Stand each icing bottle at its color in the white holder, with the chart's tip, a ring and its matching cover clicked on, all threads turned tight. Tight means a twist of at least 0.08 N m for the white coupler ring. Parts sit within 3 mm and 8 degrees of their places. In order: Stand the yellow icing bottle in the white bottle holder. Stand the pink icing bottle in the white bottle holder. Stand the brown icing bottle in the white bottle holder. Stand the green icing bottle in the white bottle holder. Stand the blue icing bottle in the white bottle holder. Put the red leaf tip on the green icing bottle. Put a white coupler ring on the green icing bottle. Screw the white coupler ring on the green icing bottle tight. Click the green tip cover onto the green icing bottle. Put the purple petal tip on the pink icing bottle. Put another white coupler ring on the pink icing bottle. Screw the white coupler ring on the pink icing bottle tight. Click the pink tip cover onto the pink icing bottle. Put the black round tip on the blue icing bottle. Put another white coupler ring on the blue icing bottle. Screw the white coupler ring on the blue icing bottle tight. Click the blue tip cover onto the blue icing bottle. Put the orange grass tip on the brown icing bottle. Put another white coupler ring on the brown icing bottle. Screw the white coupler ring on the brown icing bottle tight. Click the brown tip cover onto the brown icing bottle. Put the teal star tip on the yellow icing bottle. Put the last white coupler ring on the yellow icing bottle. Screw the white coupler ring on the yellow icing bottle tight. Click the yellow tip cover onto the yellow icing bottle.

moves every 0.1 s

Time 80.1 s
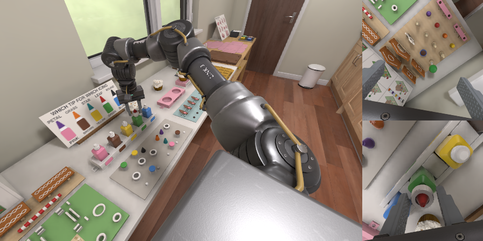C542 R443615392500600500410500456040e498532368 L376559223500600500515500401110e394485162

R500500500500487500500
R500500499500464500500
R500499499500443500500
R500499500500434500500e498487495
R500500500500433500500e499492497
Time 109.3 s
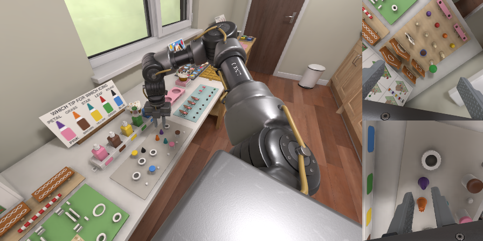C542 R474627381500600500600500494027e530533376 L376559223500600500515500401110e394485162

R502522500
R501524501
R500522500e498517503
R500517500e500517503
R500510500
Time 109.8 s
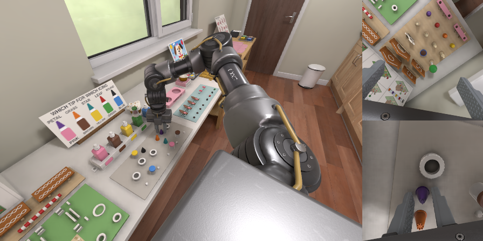C542 R474637381500600500600500494027e529541377 L376559223500600500515500401110e394485162

hold
hold
R500499500500500500486
hold
hold
hold
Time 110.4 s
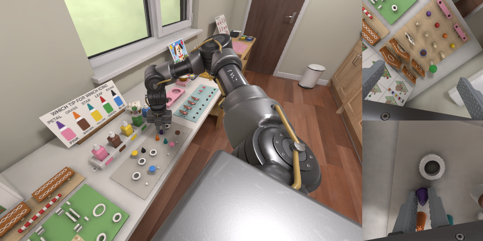C542 R474638381500600500600500494018e529542378 L376559223500600500515500401110e394485162

hold
hold
R500500499500500500495
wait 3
R500490500500498500500
R499478499500496500500
R493463496500491500500
R485455490500486500500
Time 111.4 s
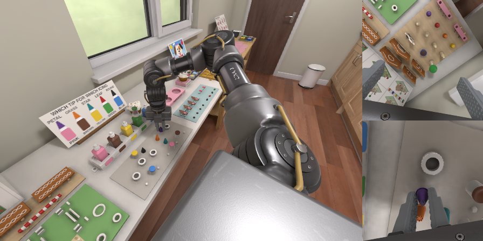C542 R474631380500600500600500499017e530538377 L376559223500600500515500401110e393485162

R470456481500482500500e475471491
R457465471500480499500e459473488
R446476465500480499500e447478485
R442484462500481500500
R441488461500481500500
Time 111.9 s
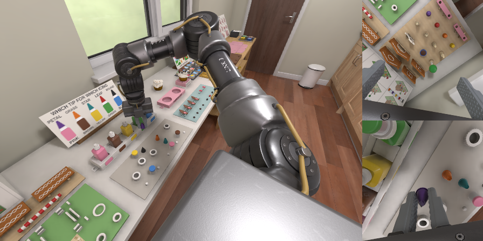C542 R454615368500600500596500529017e512527372 L376558223500600500515500401110e394485162

R442489461500481500500
R441488461500481500500
R442488462500482501500e446489467
R445489463500483501500
R452490468500485501500
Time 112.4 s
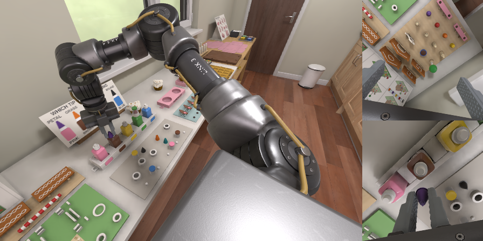C542 R426610350500600500582500557017e485522357 L376558223500600500515500401110e394485162

R464495476500488500500
R477500485500491500500
R489503493
hold
R500500501500500501500
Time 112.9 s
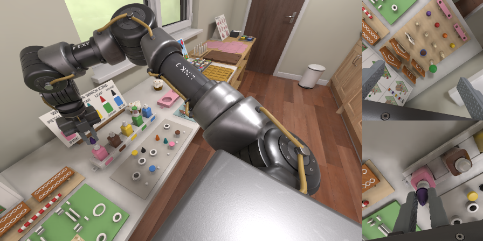C542 R416609342501600500574499567017e474522349 L376558223500600500515500401110e394485162

hold
hold
R501505499
R501510499
R502514499
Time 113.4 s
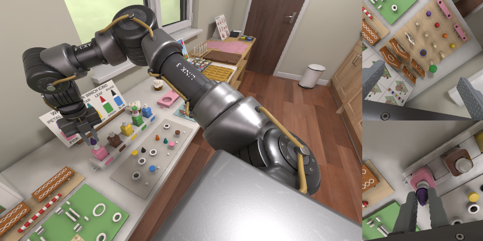C542 R416611342500600500574500567017e475523350 L376558223500600500515500401110e394485162

R501513500
hold
R500503500500500500511
hold
hold
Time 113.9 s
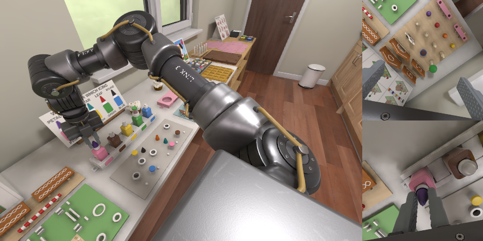C542 R416614342500600500574500567017e474525351 L376558223500600500515500401110e394485162

hold
hold
hold
R500491500
R500481500500499500500
R501472500500492500500
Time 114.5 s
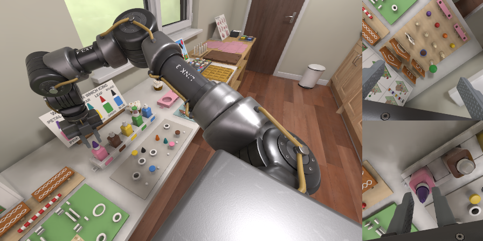C542 R416611342500600500574500567028e475523350 L376558223500600500515500401110e394485162

R503471498500483500512
R507475496500472500500
R512482494500464500500
R520495490500460500500
R526507487500459500500e517490508
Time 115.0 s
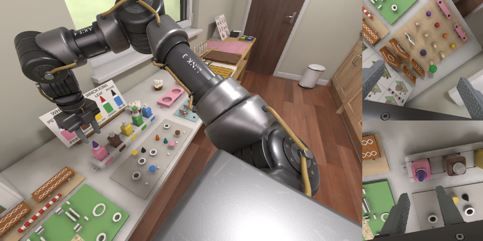C542 R420601340500600500537500593040e480515350 L376558223500600500515500401110e394485162

R532517484500459499500e517495511
R533521483500459500500e516498511
R534524482499459500500
R535524482499459500500
R535524482500459499500
